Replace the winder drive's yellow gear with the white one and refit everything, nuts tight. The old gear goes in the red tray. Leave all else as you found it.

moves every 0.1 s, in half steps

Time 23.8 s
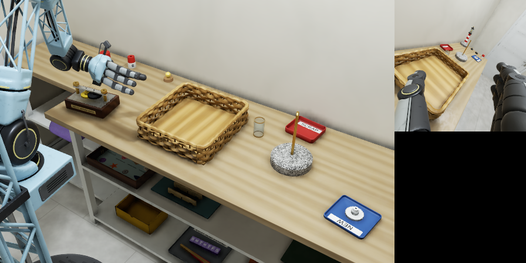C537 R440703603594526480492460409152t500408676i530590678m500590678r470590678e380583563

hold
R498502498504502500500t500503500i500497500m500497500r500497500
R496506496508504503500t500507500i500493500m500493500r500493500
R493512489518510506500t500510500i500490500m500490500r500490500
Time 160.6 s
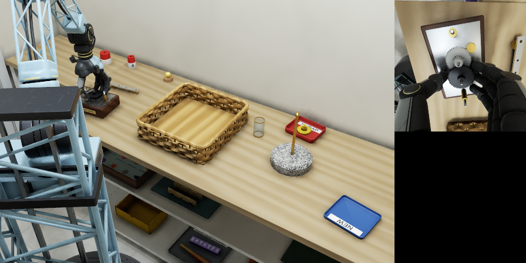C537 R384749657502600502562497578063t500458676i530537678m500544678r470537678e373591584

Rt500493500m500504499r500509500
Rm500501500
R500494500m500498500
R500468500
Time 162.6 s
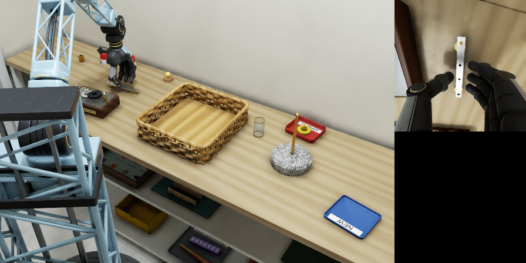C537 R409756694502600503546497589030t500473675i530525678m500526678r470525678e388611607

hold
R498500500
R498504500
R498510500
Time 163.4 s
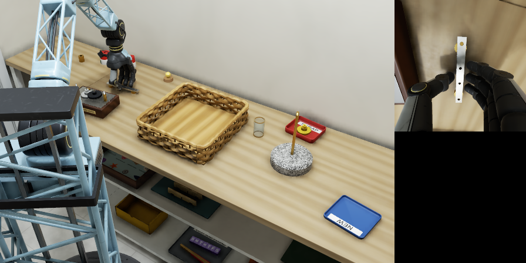C537 R408761694502600503546497589024t500475675i530522678m500522678r470522678e388614609

R500512500t500504500i500495500m500495500r500495500
Ri500495500m500495500r500495500
Rt500504500i500495500m500495500r500495500
Rt500504500i500495500m500495500r500495500
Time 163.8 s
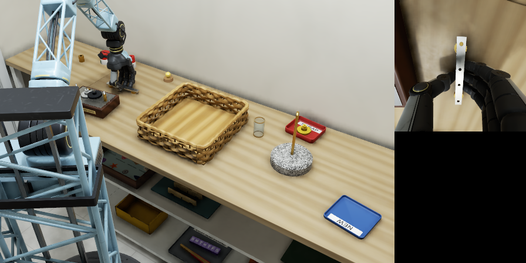C537 R408762694502600503546496589015t500478676i530517678m500517678r470517678e388614609

Rt500499500i500499500m500495500r500501500
Rt500503499i500498499m500499499r500499499
Rt500509496i500496498m500497498r500496498
Rt500515494i500494497m500495497r500492497
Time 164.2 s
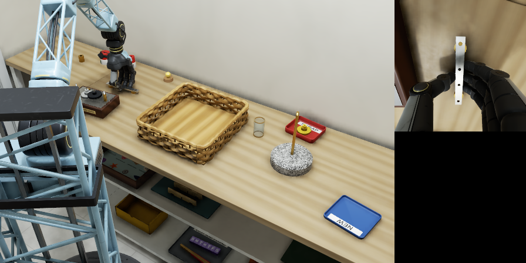C537 R408762694502600503546496589015t500478676i530516678m500516678r470517678e388614609

Rm500494498
R500494500i500493497
R500468500i500493498m500493498
R496436496
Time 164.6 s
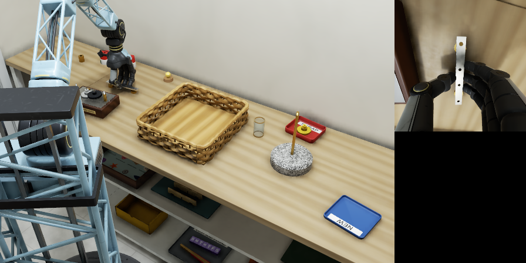C537 R408758694502600503546496589013t500480675i530516678m500516678r470516678e388613608

R489402487
R478388474
R462394454
R444418431
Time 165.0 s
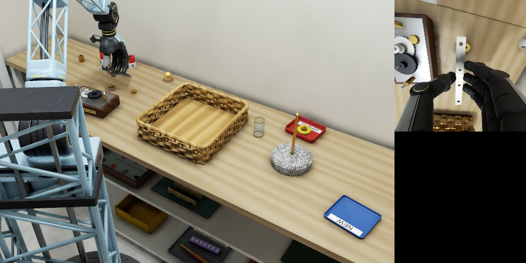C537 R403738687502600504546496589013t500480675i530516678m500516678r470516678e385601596

R427452413
R420480405498498500500
R417502400
R422512407
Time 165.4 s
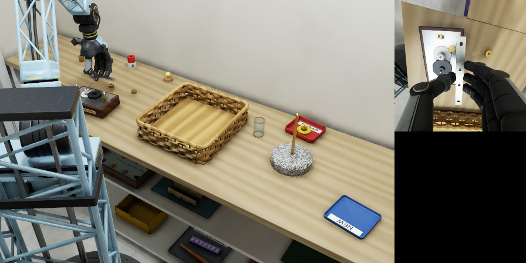C537 R387734668502600504545496589013t500480675i530516678m500516678r470516678e378589581

R440524428
R464530457
R482526480
hold
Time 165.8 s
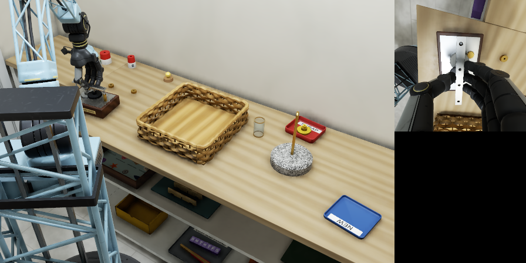C537 R380739660502600503545496589013t500480675i530516678m500516678r470516678e374587577

hold
hold
hold
R500502500
R500506502
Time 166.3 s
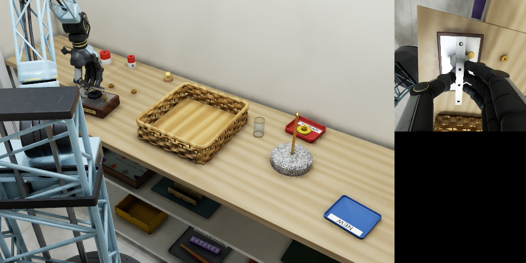C537 R380739660502600503545497589013t500480675i530516678m500516678r470516678e374587578

R502510502
R502510502
R500510500
R500510500
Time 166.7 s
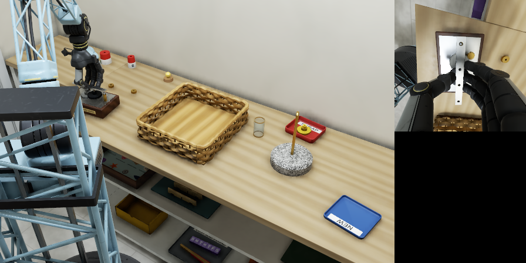C537 R380741661502600503545497589013t500480675i530516678m500516678r470516678e374588579

R500510500
R500510500
R500508500
R500510498
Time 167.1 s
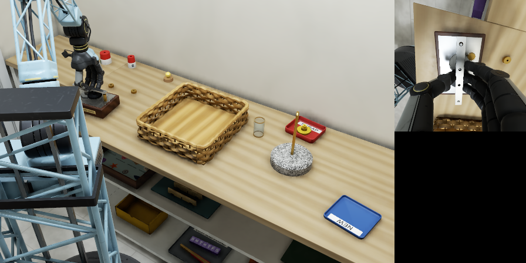C537 R380743661502600503545497589013t500480675i530516678m500516678r470516678e374589580

R500508500
R500508500t500512496m500493497
Rt500506498i500497499m500497499r500497499
R500504500t500499500i500501500m500500501r500501500
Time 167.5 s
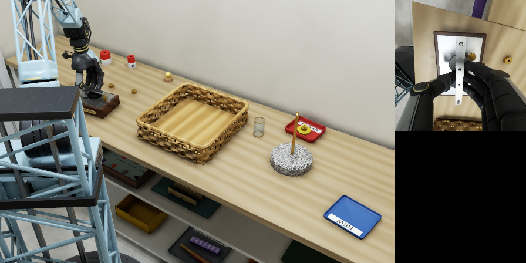C537 R380744661502600503545497589013t500479675i530516678m500516678r470516678e374589581

Rm500501500
Ri500501500m500501500r500501500
Rt500499500i500501500r500501500
Rt500499500i500502500m500502500r500502500
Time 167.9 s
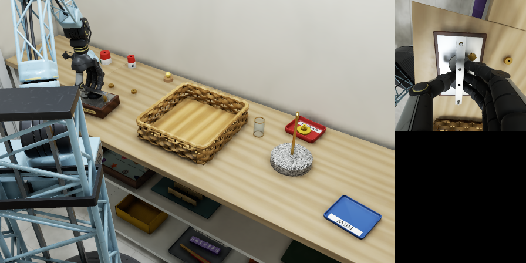C537 R380744661502600503545497589016t500478675i530517678m500518678r470518678e374589581

Rt500494500i500506500m500506500r500506500
Rt500492500i500508500m500508500r500507500
Rt500494500r500506500
Rr500504500
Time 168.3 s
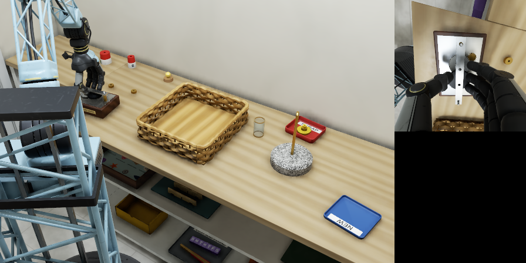C537 R380744661502600503545497589029t500471675i530524678m500524678r470524678e374589581

Rt500500501i500502500m500502500
R500478500t500500501i500502500m500502500r500502500
R502452500i500502500r500502500
R523436512504500500500
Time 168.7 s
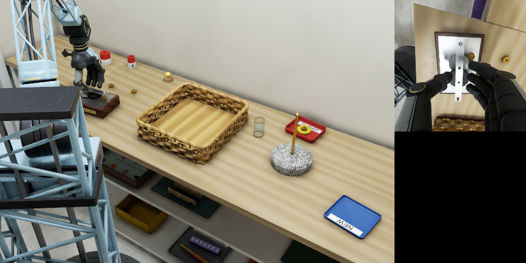C537 R380740661502600503545496589032t500471676i530527678m500527678r470527678e374587579

R548442526506500501500
R580462547512500501500
R599478561520500500500
R613494566520500498500
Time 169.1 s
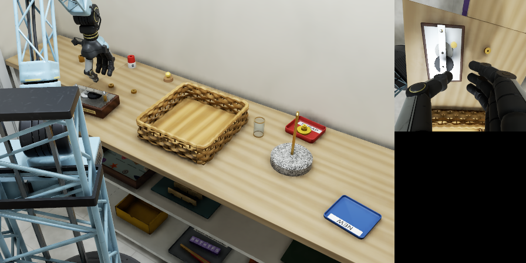C537 R394731669501599511545489589033t500471676i530527678m500527678r470527678e381585576

R614502568514500497500
R607526566500500498500
R597554561488500499500
R574588549480500502500
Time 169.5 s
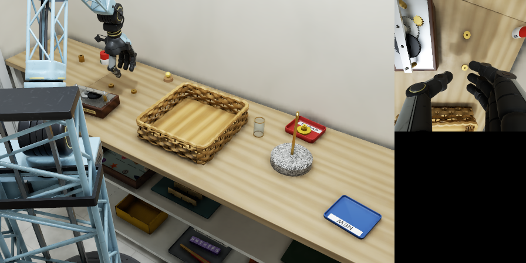C537 R413734680502599514545486588033t500471676i530527678m500527678r470528678e391593588

R551608533478500504500
R527604516482500502500
R511584507490500501500
R502550502
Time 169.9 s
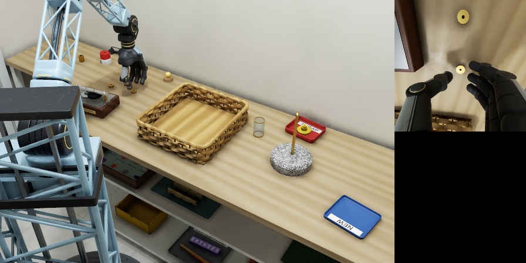C537 R422755686500600499545500589033t500471676i530527678m500527678r470528678e396609604

R500522498
hold
hold
hold
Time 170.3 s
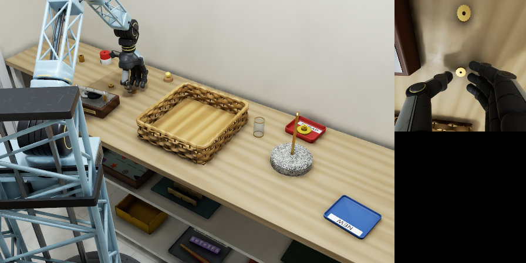C537 R422758686500600500545500589033t500471676i530527678m500527678r470528678e396611605

R498502502t500501500i500499500m500499500r500498500
R496506502500498500500i500498500
R496510504
R498512502
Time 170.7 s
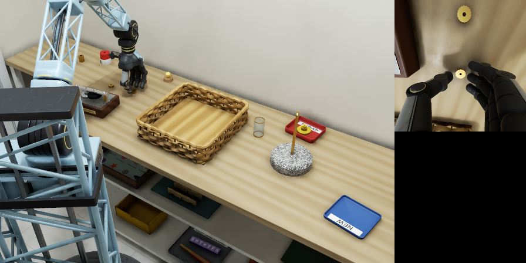C537 R422759687500600500544500590031t500471676i530526678m500526678r470526678e396611606

R500512500
R500512498
R500512500
R500512500
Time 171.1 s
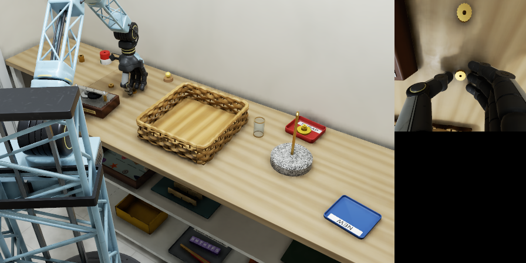C537 R422762687500600500544500590031t500472676i530526678m500526678r470526678e397613607

R500512500
R500510498
R500508500
R500500500t500501500
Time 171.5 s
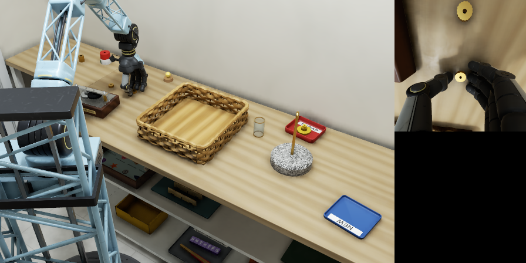C537 R422763687500600500544500590031t500472676i530525678m500526678r470526678e397614608

Rm500499500
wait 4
Rt500501500i500499500m500499500r500499500
Rt500505500i500495500m500495500r500496500
Rt500506500i500494500m500494500r500495500
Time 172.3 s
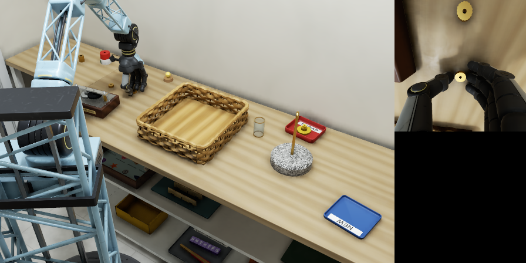C537 R422763687500600500544500590025t500474676i530523678m500523678r470524678e397613608

Ri500494500m500494500r500495500
Rt500506500i500494500m500494500r500495500
Rt500502499i500499500m500498499r500499500
Rt500504498i500499499m500497498
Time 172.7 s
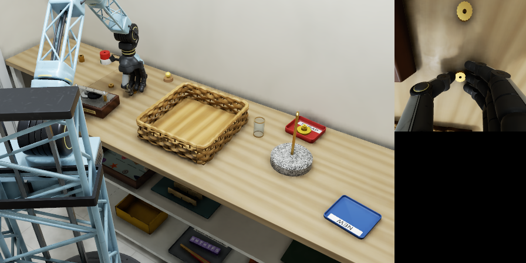C537 R422763687500600500544500590021t500477677i530518678m500521679r470519678e397613608

Rt500507497i500499499m500495498r500499499
Rt500506498
Rt500506498i500498499
hold
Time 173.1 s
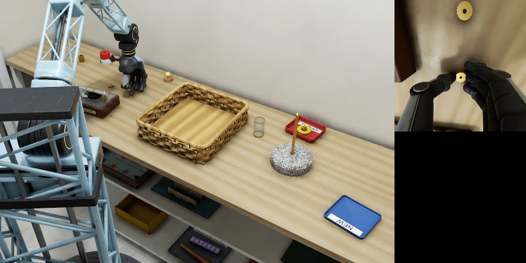C537 R422763687500600500544500590020t500479676i530517677m500522679r470519677e397613608

Rm500493498
hold
hold
R500468498500492500500
R498436498502478500500
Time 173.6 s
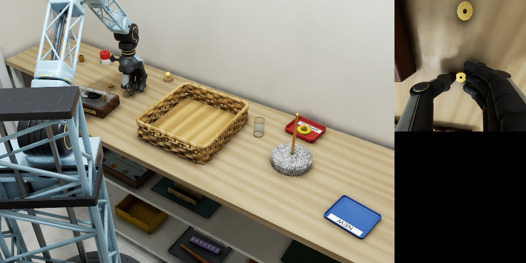C537 R422762687500600500543500590020t500479675i530516677m500522679r470519677e397613607

R496416496502444500500
R495422491500414500500
R495436491498396500500
R493446487498392500500
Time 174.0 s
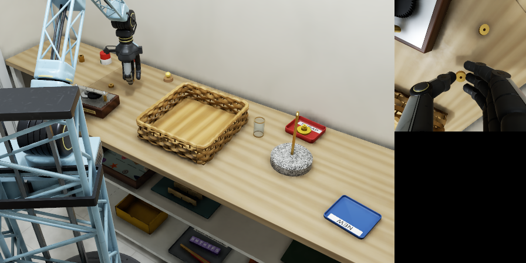C537 R421746685500600501493499600020t500479675i530516677m500522679r470519677e402603598

R489456485500394500500
R487460485500396500500
R486464481500396500500
R482468476498394500500
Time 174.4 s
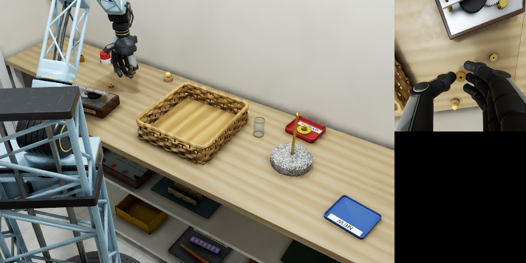C537 R419738683500600501434499575020t500479675i530516677m500522679r470519677e409598590

R480472472498394500500
R479476470500394500500
R477482468500392500500
R475490464500392500500
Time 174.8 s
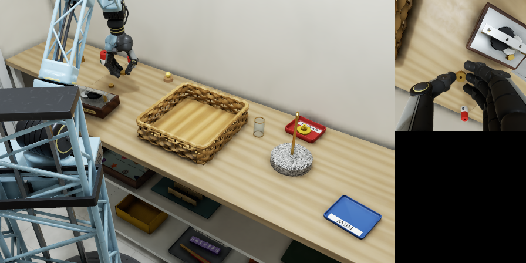C537 R414733676500600501400500501020t500479675i530516677m500522679r470519677e415594583

R473494463500392500500
R473498463500394500500
R473500463498392500500
R473500463498392500500t500504499
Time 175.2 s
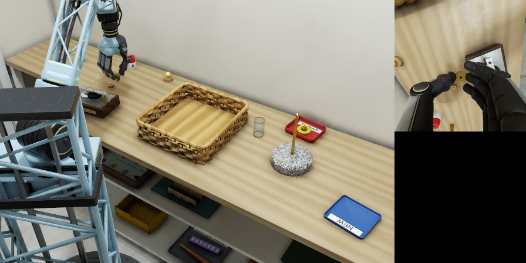C537 R408732669500600501427501432020t500479675i530516677m500522679r470519677e421592578

R473500463500392500500
R471502459500394500500
R466502453500392500500
R462506448498398500500
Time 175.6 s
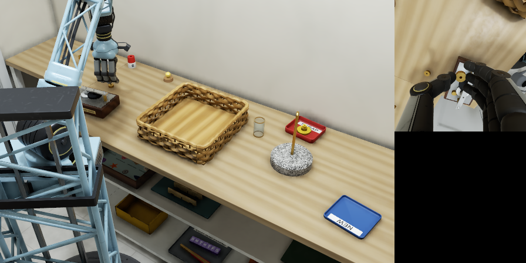C537 R402732660500600501493501400020t500479676i530516677m500522679r470519677e427592573

R462516448498424502500e544510484
R468522457500454502500e549518492
R482518474500478502500e536516497
Re514506499
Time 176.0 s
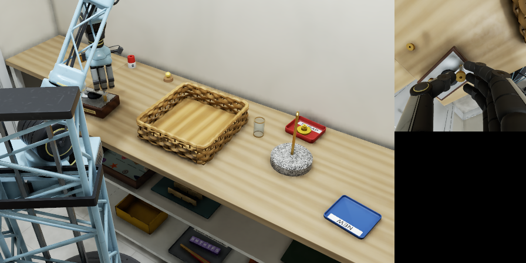C537 R397735652500600501531501405020t500479676i530516677m500522679r470519677e435594571

hold
hold
R500500500
R500504500e506504503
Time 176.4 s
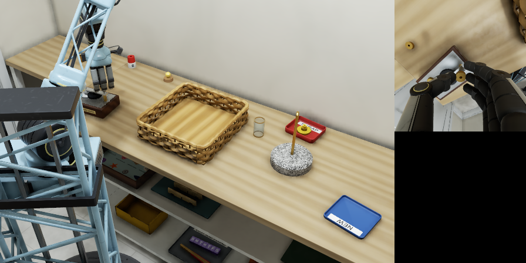C537 R396735652499600500532500405020t500479676i530516677m500522679r470519677e435594571

R502508500500500498500e514510505
R504510498e520514506
R504510498e520514506
R500510500e519514508
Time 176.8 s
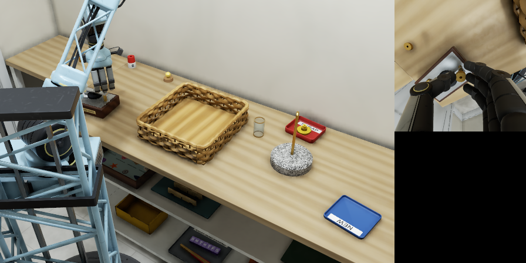C537 R397737652500600500532500405020t500479676i530516677m500522679r470519677e438596572

R500512500e519516508
R500512500e519518508
R500510500e520518506
R500508500e516514505
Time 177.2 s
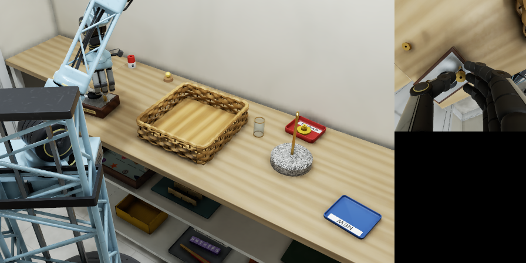C537 R397739652500600500532500405020t500479676i530516677m500522679r470519677e442600573

hold
hold
hold
R500502498500542500500
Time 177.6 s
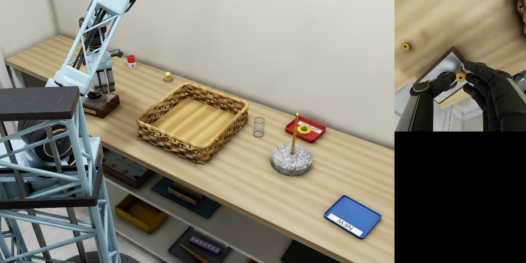C537 R397740652500600500531500405020t500478676i530516677m500521678r470519677e443600573

R500502498500582500500
R500500498500606500500
R500500498500606500500
R500500498500606500500
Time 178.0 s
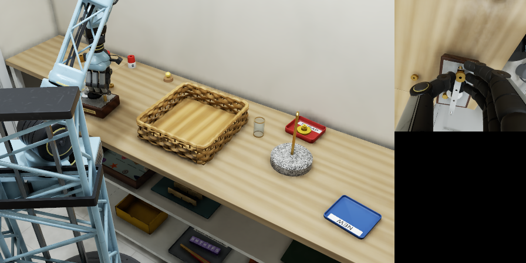C537 R397740652500600500461500408019t500478676i530516677m500521678r470519677e433595573

R500500500500606500500
R500500500500606500500
R500500500500606500500
R500500500500606500500
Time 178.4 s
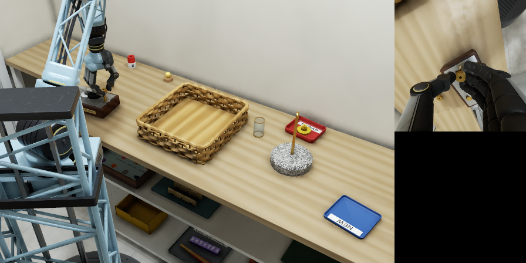C537 R396740652500600500409500458019t500478676i530516677m500521678r470519677e422590573

R500500500500606500500
R500500500500606500500
R500500500500606500500
R500500500500604500500
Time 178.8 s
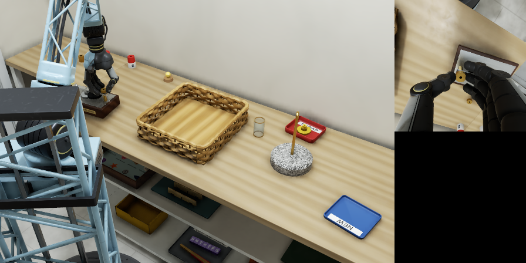C537 R396740652500600500402500522019t500478676i530516677m500521679r470519677e413587574

R500500500500604498500
R500500500500606498500
R500500500500606500500
R502500500500606500500
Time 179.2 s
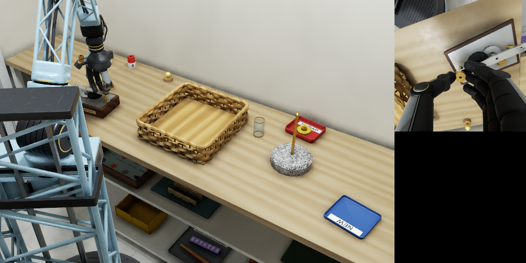C537 R396740652500600500450500587019t500478676i530516677m500521679r470519677e403586574

R502500500500606500500e468496503
R500500500500606500500m500493498r500499500
R500500500502606500500
R500500500500606498500
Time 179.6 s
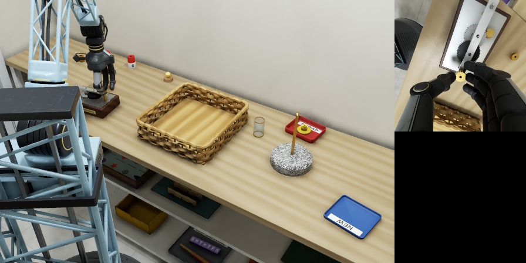C537 R396740652500600500522500598019t500478676i530516677m500521679r470518677e396585574

R500500500500604498500
R502500500500604500500
R502500500502606500500
R502500500500606500500
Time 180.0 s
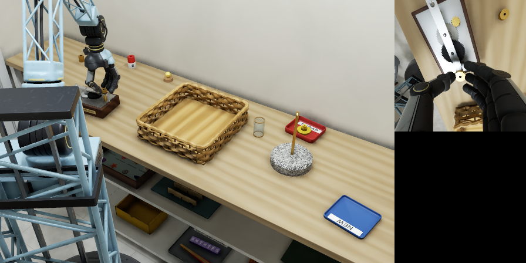C537 R396740652500600500582500558019t500478676i530516677m500520678r470518677e388584575

R500500500500606498500
R500500500500606498500
R500500500502606500500
R502502500502606500500
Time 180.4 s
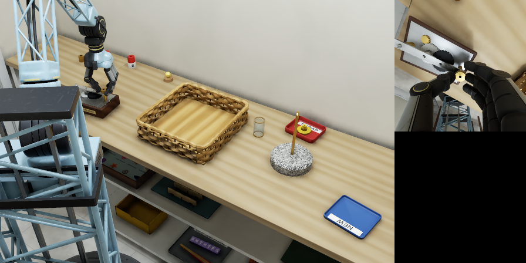C537 R396740652500600500599500487019t500477676i530516677m500520678r470518677e380585576

R502500500500606500500
R500500500500606500500e463506505
R502500500500606500500t500506498
R502500500500604498500
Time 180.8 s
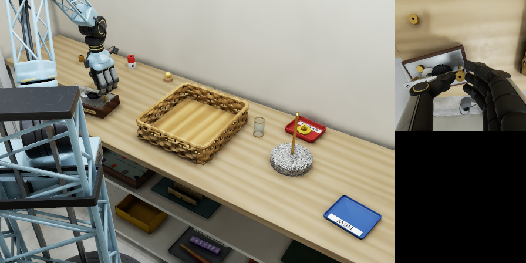C537 R396740652500600500565500424019t500477676i530516677m500520678r470518677e372586576

R502500500500604498500
R502500500500606498500
R502500498500606500500
R502500498500606500500
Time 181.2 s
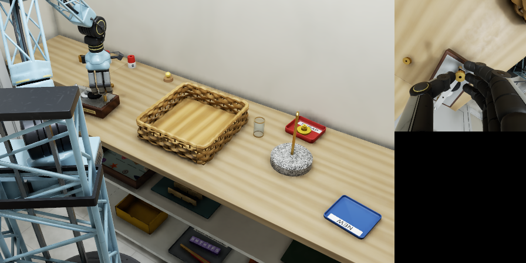C537 R396740652500600500497500400019t500477676i530516677m500520679r470518677e363588577

R502500498500590500500t500503499m500497499
R502500498500566500500t500499500m500499500e455518506
R502500498500538500500i500501500m500501500r500501500
Rt500499500
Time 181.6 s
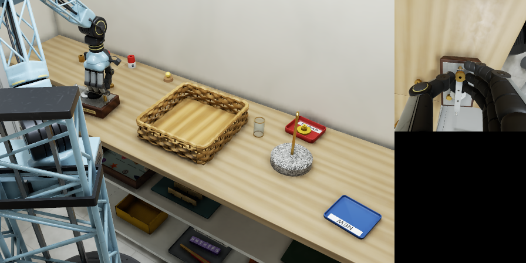C537 R396740652500600500458500409022t500476676i530516677m500521679r470518677e354591578

Rt500499500i500502500m500501500r500502500
R500502500t500498500i500503500m500502500r500503500
Rt500495500i500505500m500504500r500505500
Rt500495500
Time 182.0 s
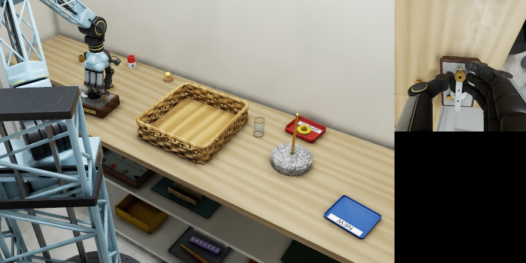C537 R396740652500600500457500410026t500474676i530519677m500523679r470521677e354591578

Rt500497499i500504500
Rt500499500i500504501r500502501
R500500500500474500500t500501500m500500499r500502501
R500500500500434500500i500503501
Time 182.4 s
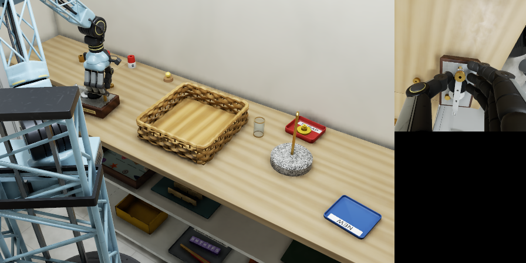C537 R396740652500600500467500405030t500472676i530524678m500525678r470524678e355591578

R502500500500404500500
R502500500500392500500r500501500
R500500500498392500500
R500500500500392500500
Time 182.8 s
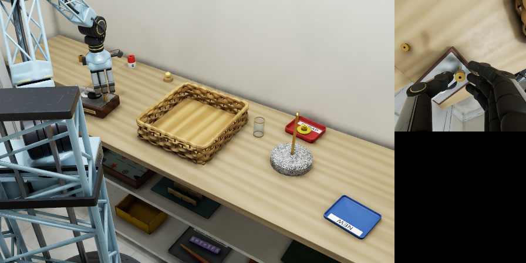C537 R397740652501600500540499408030t500472676i530525678m500525678r470525678e364588577

R500500500500392500500
R500500500500394500500
R500500500500396500500
R500502500498398500500
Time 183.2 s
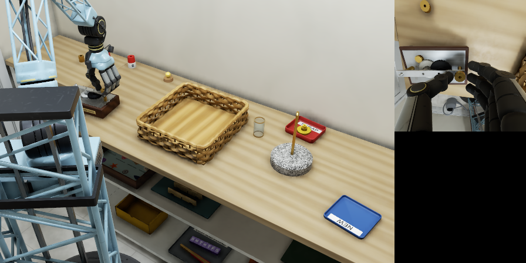C537 R396740652501600500591499459030t500472676i530525678m500525678r470525678e373586576

R500500498498398500500
R498500500500398502500
R500500500500398502500
R502500500500396500500
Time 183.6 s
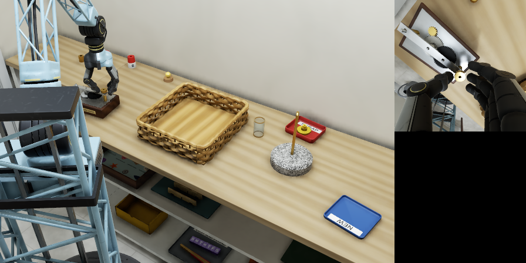C537 R397740652500600500596500529030t500472676i530525678m500525678r470525678e381585576

R500500500500396500500
R498500498498398500500
R500500500498398500500
R500502502500398500500
